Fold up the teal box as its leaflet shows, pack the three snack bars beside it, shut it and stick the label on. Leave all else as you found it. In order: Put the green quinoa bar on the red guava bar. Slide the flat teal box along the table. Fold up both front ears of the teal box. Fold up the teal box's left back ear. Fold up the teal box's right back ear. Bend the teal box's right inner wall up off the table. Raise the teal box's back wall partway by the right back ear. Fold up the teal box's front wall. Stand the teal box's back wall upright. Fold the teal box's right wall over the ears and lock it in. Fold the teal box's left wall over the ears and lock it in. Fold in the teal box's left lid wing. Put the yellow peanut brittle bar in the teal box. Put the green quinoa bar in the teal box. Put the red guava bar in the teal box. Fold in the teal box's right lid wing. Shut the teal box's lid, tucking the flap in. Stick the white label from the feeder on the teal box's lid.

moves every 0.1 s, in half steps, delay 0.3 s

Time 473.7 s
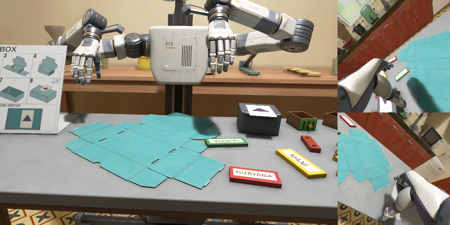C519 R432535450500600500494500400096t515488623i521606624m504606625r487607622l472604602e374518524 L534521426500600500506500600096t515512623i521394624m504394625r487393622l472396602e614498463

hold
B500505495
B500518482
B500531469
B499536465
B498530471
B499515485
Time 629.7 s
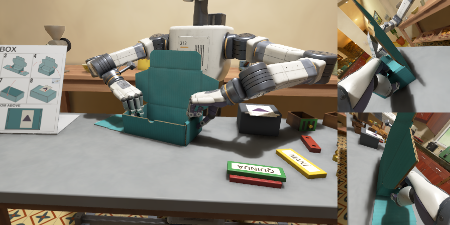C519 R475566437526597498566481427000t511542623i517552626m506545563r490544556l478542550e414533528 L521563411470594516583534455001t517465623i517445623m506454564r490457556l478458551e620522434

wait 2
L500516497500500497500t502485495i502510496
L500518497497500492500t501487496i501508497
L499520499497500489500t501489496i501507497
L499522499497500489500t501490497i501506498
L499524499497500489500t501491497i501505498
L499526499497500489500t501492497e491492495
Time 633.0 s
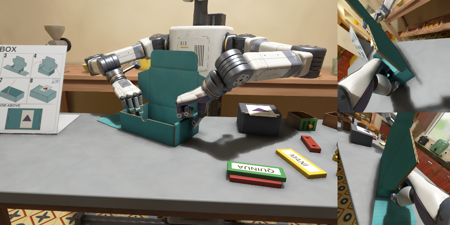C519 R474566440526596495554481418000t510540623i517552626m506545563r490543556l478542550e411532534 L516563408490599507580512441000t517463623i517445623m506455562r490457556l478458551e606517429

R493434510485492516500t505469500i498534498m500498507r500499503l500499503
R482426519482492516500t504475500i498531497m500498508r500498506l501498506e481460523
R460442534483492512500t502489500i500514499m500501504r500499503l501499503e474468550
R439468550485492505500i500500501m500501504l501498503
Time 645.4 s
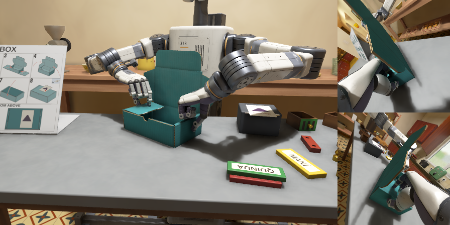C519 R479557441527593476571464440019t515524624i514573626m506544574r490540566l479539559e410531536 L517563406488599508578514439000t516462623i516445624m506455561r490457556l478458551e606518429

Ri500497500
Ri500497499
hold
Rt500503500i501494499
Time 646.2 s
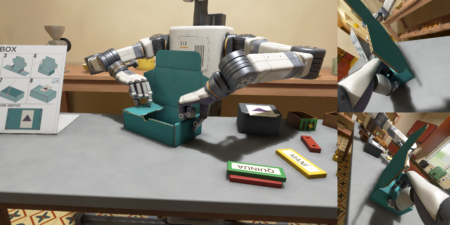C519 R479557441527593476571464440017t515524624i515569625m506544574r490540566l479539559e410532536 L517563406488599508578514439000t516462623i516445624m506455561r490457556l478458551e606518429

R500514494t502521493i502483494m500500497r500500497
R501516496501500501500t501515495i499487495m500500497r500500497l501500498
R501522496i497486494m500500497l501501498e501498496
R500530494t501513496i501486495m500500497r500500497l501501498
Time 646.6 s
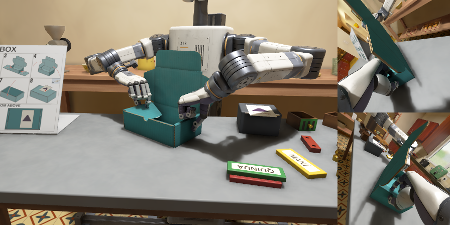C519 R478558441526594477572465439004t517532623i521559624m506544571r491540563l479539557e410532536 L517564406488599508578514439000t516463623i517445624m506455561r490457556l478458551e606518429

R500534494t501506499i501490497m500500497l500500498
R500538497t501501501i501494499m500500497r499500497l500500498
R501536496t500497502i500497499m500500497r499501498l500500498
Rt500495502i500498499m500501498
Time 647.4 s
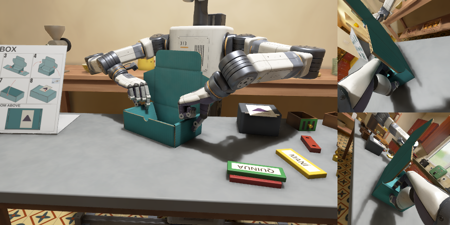C519 R478560441526594477572465440001t515538620i516563624m506544564r490541558l479540552e410532537 L517563406488599508578514439000t516463623i516445624m506455561r490457556l478458551e606518429

Rt501499502i501492498m500500499r500501499l500501499
R503532494509500505500t501498502i501493498
R503530494513500510500t501497502i501494498m500501498
R503528494514498514500t501496502r500500499
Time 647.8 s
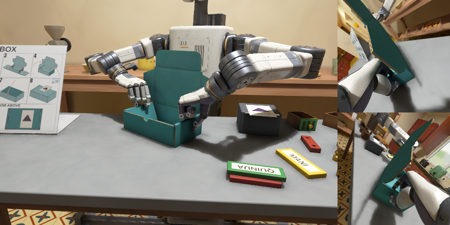C519 R478560441526594476572465440000t515538620i516562624m506544565r490543557l478541552e410532537 L517563406488599508578514439000t516463623i516445624m506455561r490457556l478458551e606518429

R500528494514498514500
R498528496513500512500t501500501i501491498
Rt501503500i501488497
R496528499503500500500t501505499i501487497
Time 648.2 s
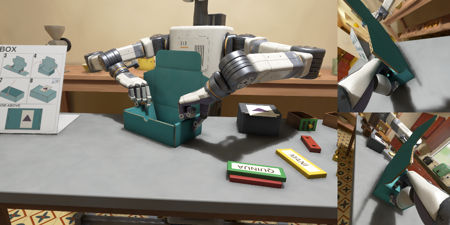C519 R478560442520596482574473438001t515538620i516562624m506545563r490543556l478542551e410529535 L517564406488599508578514439000t516462623i516445624m506455561r490457556l478458551e606518429

R496530499497500494500t501504499i501488497
R496532499496500490500t501502500i501491498
R497534497494500489500t501499501i501493499
Rt501497501i501495499
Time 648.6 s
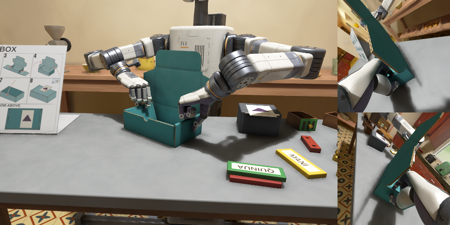C519 R478560441518597484574476437001t515538621i515562624m507545563r490543556l478542551e410528533 L517564406488599508578514439000t516462623i516445624m506455561r490457556l478458551e606518429

Rt501496502i501496500
Rt501494502i501497499m500499501
Rt501496502i501495499r500500501l501499501
hold
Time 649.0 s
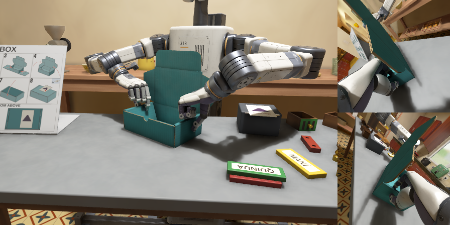C519 R478561442524595478572468439001t515537621i516563624m507545563r490543556l478542551e410531536 L517564406488599508578514439000t516462623i516445624m506455561r490457556l478458551e606518429

R497524497503500500500t500501500i500497500l501500500
R497522497501500499500t500503499i500500501m500501499r500500499l500501499
Rt499501499i500502501
R498522496501500499500t499499499i500503500
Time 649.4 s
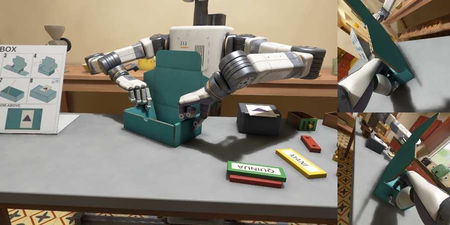C519 R478562441524595479572468439005t516533623i516563624m507544563r490543557l479541552e410532536 L517564406488599508578514439000t516462623i516445624m506455561r490457556l478458551e606518429

R500518494
R500514494500500497500
R501514493t500497501
R500512494
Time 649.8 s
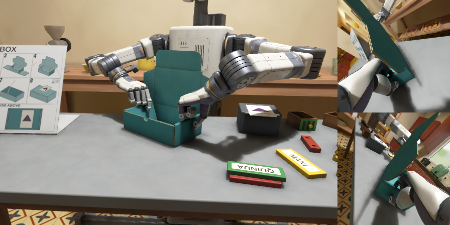C519 R478563441525594478572467439006t515535621i516567624m507545563r490543556l478542551e410533537 L517563406488599508578514439000t516462623i516445624m506455561r490457556l478458551e606518429

hold
Ri500499501
hold
Rt500497502m500498512r500498510l501497508
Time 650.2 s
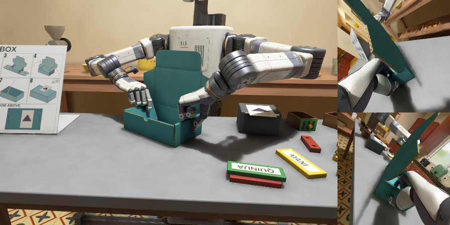C519 R478563441526594477571465439008t515533621i516567624m507545563r490543556l478542551e410534537 L517563406488599508578514439000t516462623i516445624m506455561r490457556l478458551e606518429

R498510496t502510498i502487496m500498509r500498508l501497507
Rt503522492i504475491m500499504r500499503l500499503
R498510496t503526489i504472488m500501498l500500498
R498510496t503526489i504473489m500500497
R499508499m500500497r500500497l501501498
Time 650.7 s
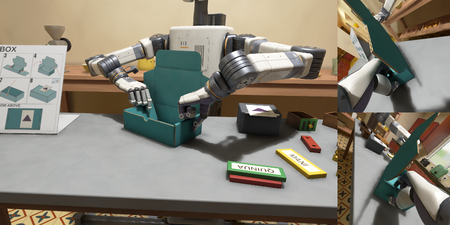C519 R478563441526594477571465439005t515534622i516565624m507543569r490541564l479539557e410534537 L517564406488599508578514439000t516462623i516445624m506455561r490457556l478458551e606518429

Rm500500497l501501498
Rm500501498r499500497l500501498
R497506494t504525489m500501498r499501497l500500498
hold
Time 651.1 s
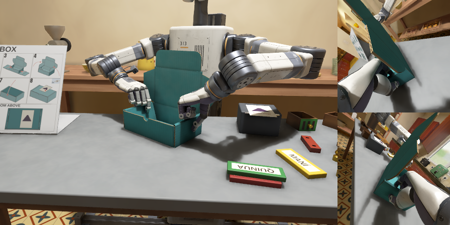C519 R478563442526594478571466439002t515536622i515563624m507543565r491541560l479540554e410534537 L517564406488599508578514439000t516462623i516445624m506455561r490457556l478458551e606518429

R496506496m500501499l500501498
R496504496500500500500
Rr500501499
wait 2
R501504493507500507500t502513495i502486495
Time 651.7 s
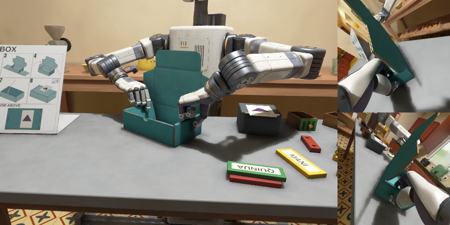C519 R478563442526594478572466439003t515536622i515563624m507545563r490542556l478541551e410534537 L517564406488599508578514439000t516462623i516445624m506455561r490457556l478458551e606518429

R503504491515500517500t500499500i500499500
R504504490518500522500t500498500i500502500
R504504490519500521500t500497500i500504500
R505504489519500521500e512460456
R507506490519500521500
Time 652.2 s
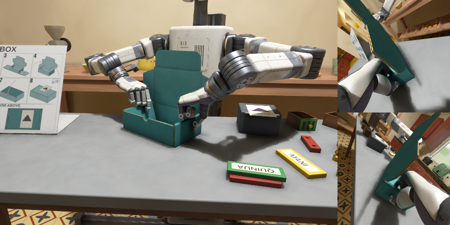C519 R478563441521596482573472438004t515535622i515564624m507545563r490542556l478542551e410531535 L517564407488599508578514439000t516462623i516445624m506455561r490457556l478458551e606518429

R507504490518500522500
R505504491517500519500t500502500i500501501
R503504491510500512500t500502499
hold
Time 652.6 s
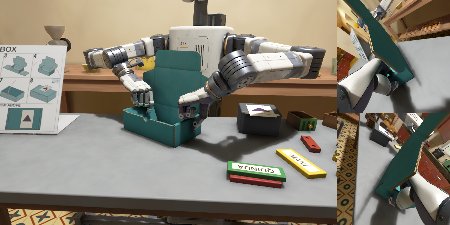C519 R478563441507600494576491436010t515531623i515567624m507545563r490542556l478542551e413524526 L517563407488599508578514439000t516462623i516445624m506455561r490457556l478458551e606518429

R498504496501500501500t500503499
Rt500504499
Rt500504499i499502501
Rt501510498i501489498m499498510r500498509l501498508
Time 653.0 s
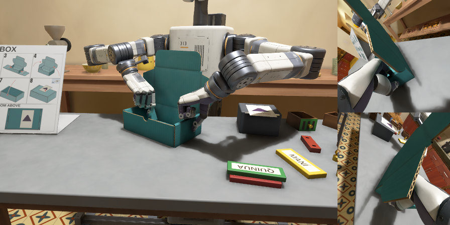C519 R479563440497600501576503435011t515530623i516567624m507545563r490542556l478542551e415520521 L517563406488599508578514439000t516462623i516445624m506455561r490457556l478458551e606518429

R497504497t503525491i504474490m500498508r500498506l501498506
Rt505536483i507464482m500500503r500500502l500499502
R496504499i506468483m500500497r500500497l500500498
R496504499500500497500t505537481i506468483m500500497r500500497
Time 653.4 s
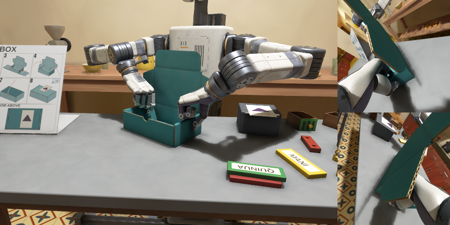C519 R479563440497600502576503435007t515532623i515564624m506543567r490541560l479540554e415520521 L517564407488599508578514439000t516462623i516445624m506455561r490457556l478458551e606518429

R497502500498500496500t505537481i506472485m500500497r500501497l501501498
R497502500496500493500t504537480i504476487m500500498l501501498
R496502499493500490500r500501498
R496502499490500488500t504535481i505474485r500501498l500501498
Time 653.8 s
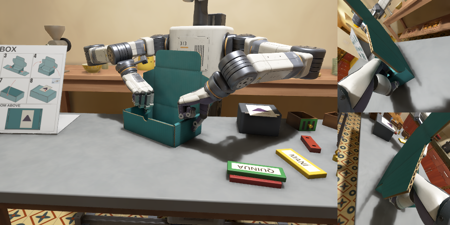C519 R478563441498600501576502435000t516536622i517554622m507545565r490541559l479540554e414520522 L517564406488599508578514439000t516462623i516445624m506455561r490457556l478458551e606518429

R497502497488500486500t504533481i505472484m500500499
R497502497490500485500
R496502499490500485500
R497502497490500488500
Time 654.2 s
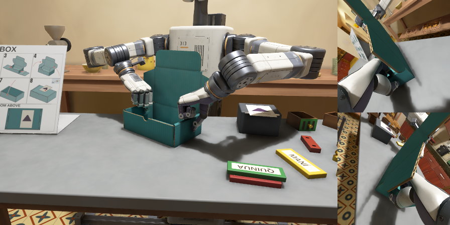C519 R478563441504600496576494436000t516538622i517556623m506545563r490542557l479541552e413522525 L517564406488599508578514439000t516462623i516445624m506455561r490457556l478458551e606518429

R497502497
hold
hold
R500506494503500500500t504529485i505473485
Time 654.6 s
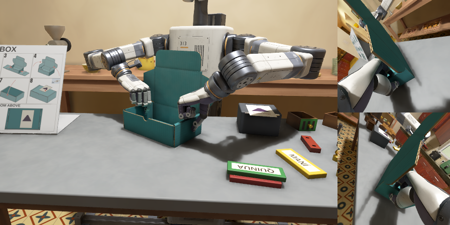C519 R477563442512599489575483437000t516539622i517556623m506546563r490542556l478542551e411526530 L517563406488599508578514439000t516462623i516445624m506455561r490457556l478458551e606518429

R500510494504500501500t502522490i503480490r499501499
R500512494504500504500t501517493i502485493
R500516494504500504500t501513495i501489495
R500520494506500503500t500511496i500491496
R500522494506500503500t500509497i501493497
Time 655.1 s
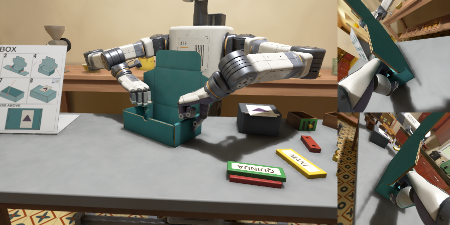C519 R477563442512599490576484436000t516539622i517557623m506546562r490543556l478542551e411526530 L517563406488599508578514439000t516462623i516445624m506455561r490457556l478458551e606518429

R498526496506500506500t500508498i501495498
R498528496506500506500t500507498i501496499
Rt500506498
R498528496
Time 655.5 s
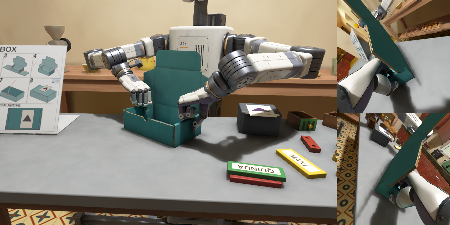C519 R477564441509599492576488436000t516538622i516557623m507546562r489543556l478542551e412525528 L517563407488599508578514439000t516462623i516445624m506455561r490457556l478458551e606518429

Rt500505499
hold
Rt500505499
R496526496i500497499 L501528499501500496500
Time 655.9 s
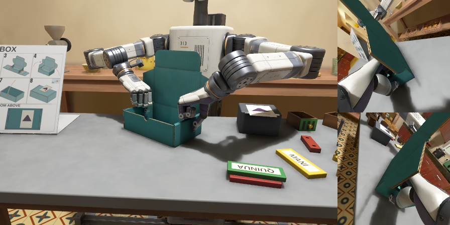C519 R477564441507599492576490436000t516537622i517557624m507546561r489543556l478542551e412525527 L517563407488599508578514439000t516462623i516445624m506455561r490457556l478458551e606518429

R490526493504496501500 L499524501500498494500
R484524490504492501500 L494520503500498494500
R483522489504492498500 L493516504500498494500
R480520489504492498500t500504499 L490512504498496493500
R481518491503492500500 L490508504498496493500
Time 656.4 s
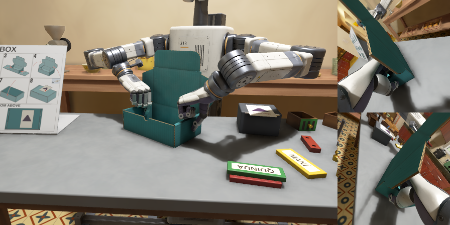C519 R477564441506600493577491437000t516537622i516558624m507546561r489543556l478542551e412525527 L517563407489599507579513440000t516462623i516445624m506455561r490457556l478458551e606518429

R486518492 L492508503
L494508503500500497500
R496518499503498500500
hold
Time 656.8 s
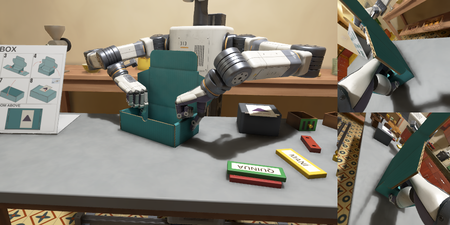C519 R474564439507600494581491442000t516537622i516558624m507546561r489543556l478542551e413525526 L516563407493600505581509442000t516463623i516445624m506455562r490457556l478458551e606517429

L497508500
Lt502472487i505526486
L497508500498500496500t501490496i502509496
L499506499496500493500t500501500i500499500
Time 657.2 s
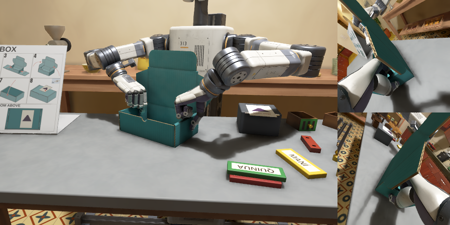C519 R473564439507600494581491443000t516537622i516558624m507546561r489543556l478542551e413526526 L515563408493600505581509442000t516463623i516445624m506455562r490457556l478458551e606516429

L499506499494502492500t500503500i499497500
Rt500506499i500495499 L499506499494502492500t500504500i499495500e490488496
L499506499496500493500t499518500i498481501m500501505r500500503l501502502
Ri501495498 L496506499496500493500t499523501i499474501r500501504l500501503
Ri501494498 L494508500496500493500t499517501i499482501m500501510r500502507l501502505
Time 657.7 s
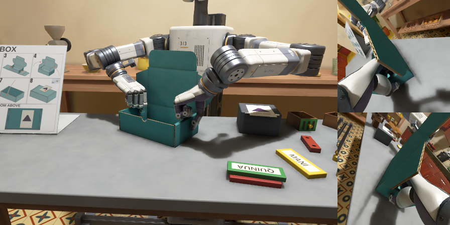C519 R473564439507600494581491443000t516537622i516558624m507546561r489543556l478542551e413526526 L515563408496600502581504442001t516465623i516443624m506455562r490457556l478458551e605516428

L492510503498500493500m500501509l500501503
L490512504497500494500m500500508r500500503l500500502
L490516504497500494500m500499508r500500502l500500502
L490516504498500493500m500499509r500500502
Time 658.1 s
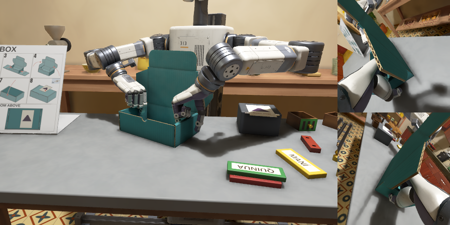C519 R473564439507600494581491443000t516538623i516558624m507546562r489543556l478542551e413525526 L515563408501600499581498441032t515486624i515420625m506457565r490458560l478460554e603513428

L492508503498500496500m500499507
L490504504497500494500m500500501r500500502l501500502
L490506504497500494500m500500497r500501501
L489508506494500492500
